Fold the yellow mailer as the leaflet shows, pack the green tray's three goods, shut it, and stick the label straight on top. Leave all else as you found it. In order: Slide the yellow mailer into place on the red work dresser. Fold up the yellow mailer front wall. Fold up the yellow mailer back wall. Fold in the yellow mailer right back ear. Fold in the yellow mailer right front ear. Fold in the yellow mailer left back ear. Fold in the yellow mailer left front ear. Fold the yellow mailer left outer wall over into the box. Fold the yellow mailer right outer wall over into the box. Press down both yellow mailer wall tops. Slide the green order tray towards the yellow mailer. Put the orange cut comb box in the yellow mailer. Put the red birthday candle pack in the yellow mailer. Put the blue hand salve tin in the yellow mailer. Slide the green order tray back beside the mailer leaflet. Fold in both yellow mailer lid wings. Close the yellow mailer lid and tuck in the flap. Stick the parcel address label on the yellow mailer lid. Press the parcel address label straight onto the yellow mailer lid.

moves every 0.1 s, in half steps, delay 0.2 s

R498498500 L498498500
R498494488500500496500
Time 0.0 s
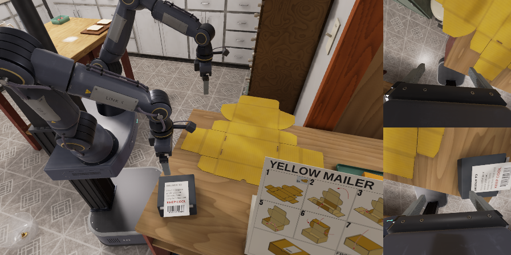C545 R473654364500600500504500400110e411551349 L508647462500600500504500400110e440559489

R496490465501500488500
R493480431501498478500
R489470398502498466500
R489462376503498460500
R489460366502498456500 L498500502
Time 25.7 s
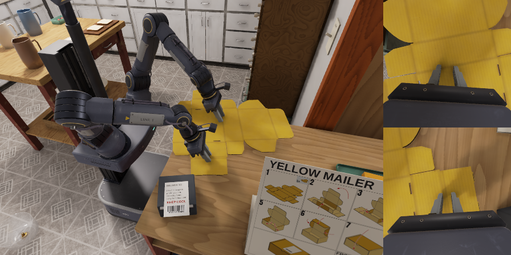C545 R507679384542591495489500401020e413597367 L527679441541591488472500404030e456590499

R437516534501508508500 L504506500
R448516530503508508500 L504506500
R461516521
R474516513 L502506502
hold
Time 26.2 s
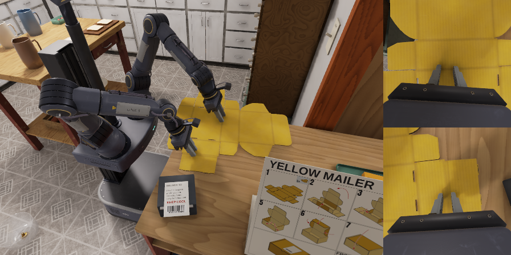C545 R494679391540591492481500402020e404592373 L528679441541591488472500404030e456591499

hold
hold
R489502505501498506540 L497496506500498500490
R489488505501492508540 L491486509500494500500
R491464505499484508540 L473484521500492500500
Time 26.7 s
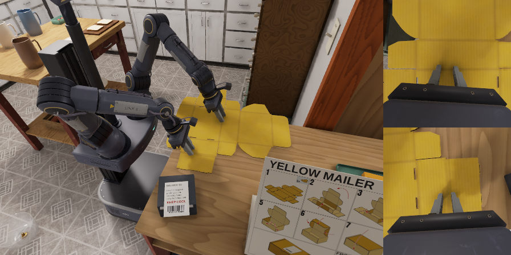C545 R492679393539592492481500402020e403591374 L528679441540591488472500404030e456591499

R493442509497478506540 L456490531500490500500
R489446521491466505540 L456502533500492500500
R484464534485454504532 L467512526500494500500
R476482547477444503500 L482518514500496500500
R469492557470436500500 L491518505
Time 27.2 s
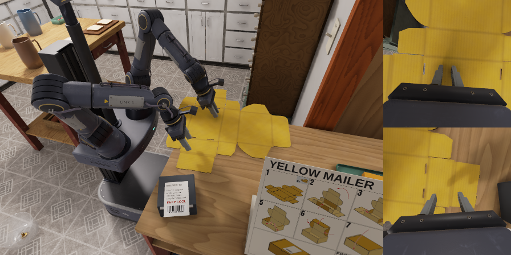C545 R489669396535594496503495400059e398590375 L520678447541591491478500402020e450588503

R468498563468430500500 L496512501
R468500564468428502500
R466498564468428502500
R466498562468430500500
R468500563470430500500e508500499
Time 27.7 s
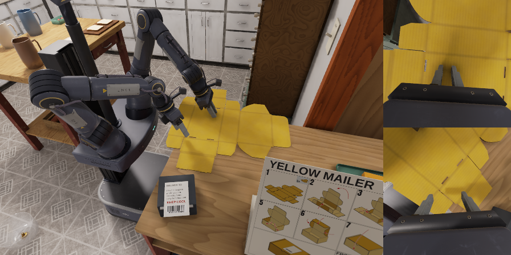C545 R482668411537593493559471425070e396588378 L519679448542590491480500402020e449587504

R468500561470434500500
R474500547476448501500
R482498532484464500500
R492498517492482501500
hold
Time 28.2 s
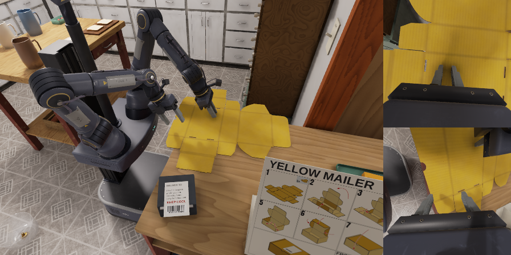C545 R474667425542590491587457476070e398588378 L519679448542590491480500402020e449587504

hold
R498500500
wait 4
R500500500
hold
hold
hold
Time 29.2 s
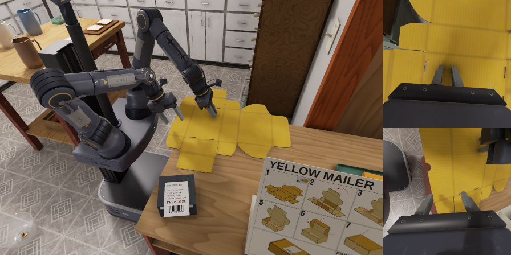C545 R474667426542590491589457481070e399588378 L519679448542590491480500402020e449587504

R492520503 L496512501501500504500
R487542504 L496514501503500508500
R494556503 L498514502504500513500
R506560501 L498514502504500517500
R516544498 L498514502504500519500
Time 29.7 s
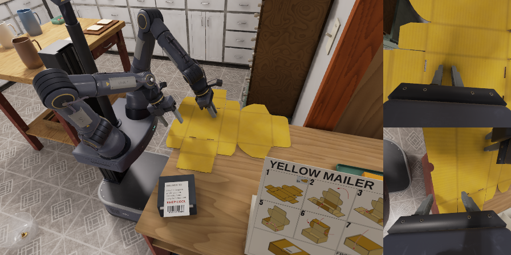C545 R472673427542590491588457481070e401588378 L519679448540591492480500402020e450587504

R521522497 L498514502504500519500
R519492496 L498514502504500519500
R516470498502498502500 L498514502504500519500
R523448497501498504500 L498514502504500517500
R535436494501500506500 L496514501504502517500
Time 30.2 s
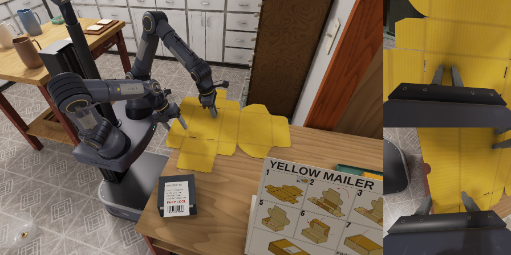C545 R476680426541591491589458481071e410591377 L519679448525597494480500402020e455589503

R551438492503500508500e524514487 L494514501504502515500
R562448492504500513500 L494514501502500512500
R572466487504502517500
R576484485504502517500
R574506485504502517500
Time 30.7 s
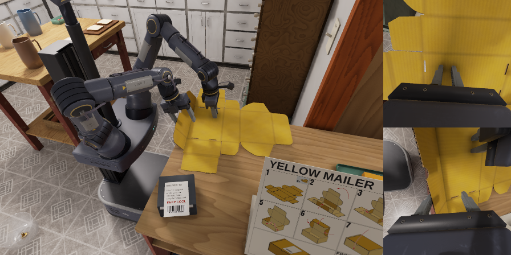C545 R487666424532595494593467481071e413593374 L520680448515599497480500402020e459592501

R566522486504500515500
R550528490502500512500
R531526494501500508460
R506516499499500506460
R484506502500500504460
